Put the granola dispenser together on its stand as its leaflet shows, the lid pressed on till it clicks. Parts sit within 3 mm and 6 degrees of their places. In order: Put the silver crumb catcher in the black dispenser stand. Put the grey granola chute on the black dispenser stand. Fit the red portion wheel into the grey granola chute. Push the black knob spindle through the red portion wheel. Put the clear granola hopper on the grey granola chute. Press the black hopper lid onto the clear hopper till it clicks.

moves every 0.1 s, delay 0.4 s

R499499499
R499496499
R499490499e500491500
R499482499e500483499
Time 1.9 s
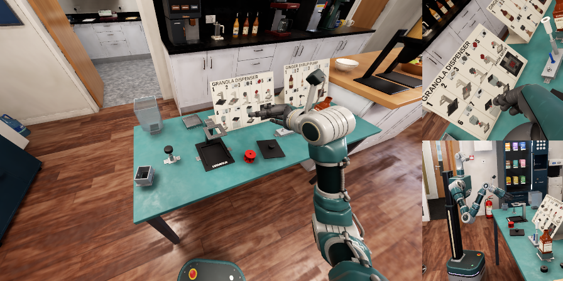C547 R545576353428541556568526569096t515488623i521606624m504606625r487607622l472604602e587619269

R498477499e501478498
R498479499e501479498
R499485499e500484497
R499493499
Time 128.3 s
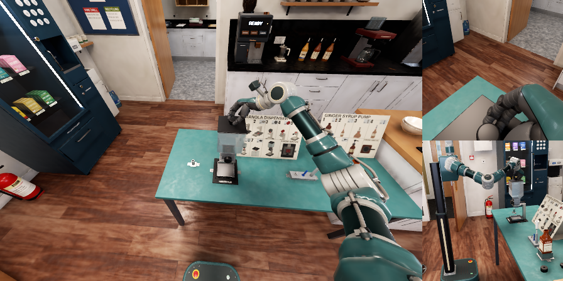C547 R526602372450585481471505596022t515527624i524565625m505563624r489543555l478542551e592591290

Rt503527491i498487496m500488495
Rt501513497i499494499m500495498
Rt500499500i500501500m501500500
Rm500501500
Rt500499500i500502500m500502500
Rt500499500i500502500m500502500
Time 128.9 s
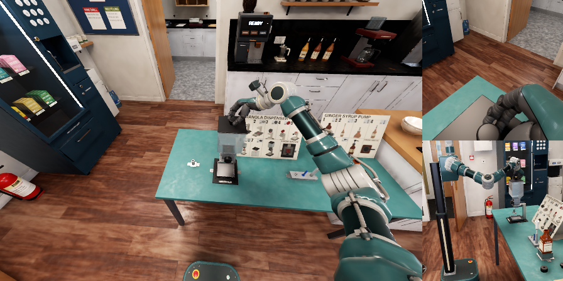C547 R526602372450585481471505596023t515527624i524566625m505564624r489543555l478542551e592590289

Rt500497500i500504500m500504500
Rt500492500i500508500m500510500r500498504l501498504
R498500499t500494500i500506500m501512500l500499503
Rm501511501r500498507l501498506
Rm501507501r500500504
R498497498m501504501r500500502l500500503
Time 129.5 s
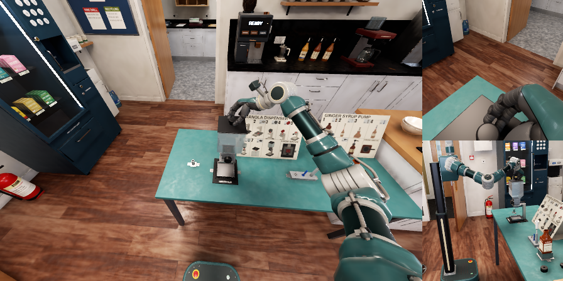C547 R526602372450585481472505596029t515524624i524569625m505566624r489543555l478542551e592590289

R498494498499500499500r500500502l500500502
R500486499m501500500
R503477500m500496500r500500502l501499502
R508469502r500500502l501500501
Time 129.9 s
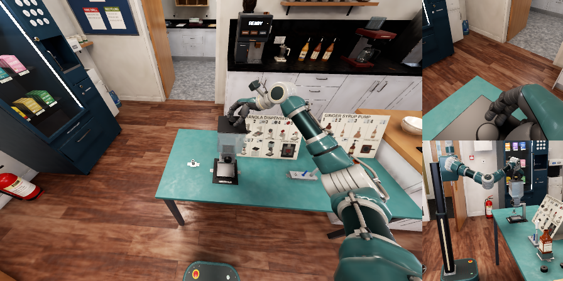C547 R526602372450585481472505596043t515518624i524575625m506577625r490541562l478539556e592590289

R512465503
R512468503
R509475502r500499501
R504485501m500499500
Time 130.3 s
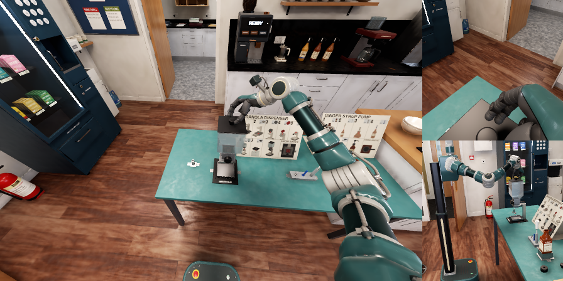C548 R527597372451585480472506596044t515518624i524575625m507579625r490541564l478539559e592588291

hold
hold
hold
hold
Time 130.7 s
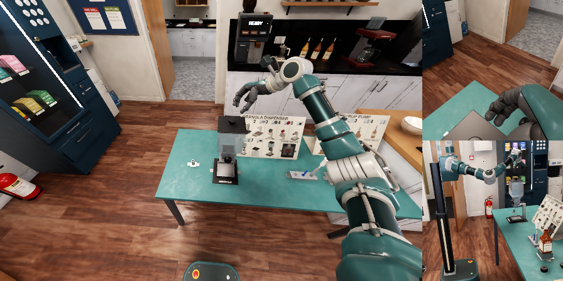C547 R532584373451585480472506596043t515518624i524575625m507576625r490541566l479539559e592581293

hold
hold
hold
hold
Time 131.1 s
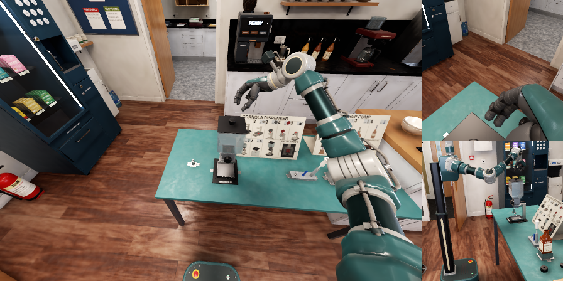C548 R532583374451585480472506596042t515518624i524575625m507575625r490540566l479539559e592580294

hold
hold
hold
hold
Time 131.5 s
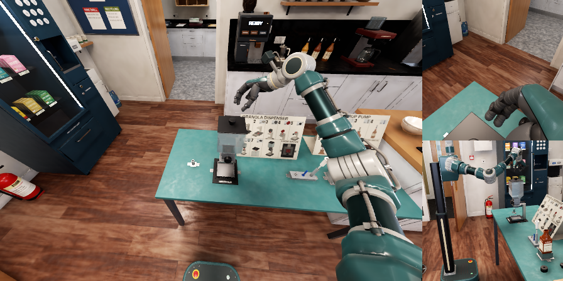C548 R532583374451585480472506596042t515518624i524575625m507575625r490540566l479539559e592580294

hold
hold
hold
hold
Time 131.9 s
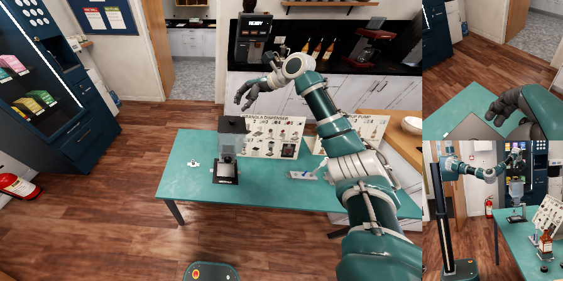C548 R532583374451585480472506596042t515518624i524575625m507575625r490540566l479539559e592580294

done
